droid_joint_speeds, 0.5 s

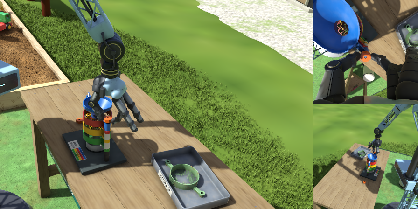R joints -33 30 9 120 -8 31 31, 485 361 987, 0 0 -100, 96 30 0, 25, tips 0 -26 175, 30 115 165, 0 23 177, -30 113 167. Torso joints 584. Base. Camera 1096 -392 1652, -41 75 -52, 83 54 12

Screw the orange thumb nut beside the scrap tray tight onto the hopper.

[0.10, 0.01, 0.12, 0.00, -0.12, 0.00, -0.34, 0.80, 0.000, -0.016, 0.004, 0.000, 0.004, -0.003, 0.000, 0.022, 0.004, 0.000, 0.004, -0.003, 0.000, 0.000, 0.000, 0.000]
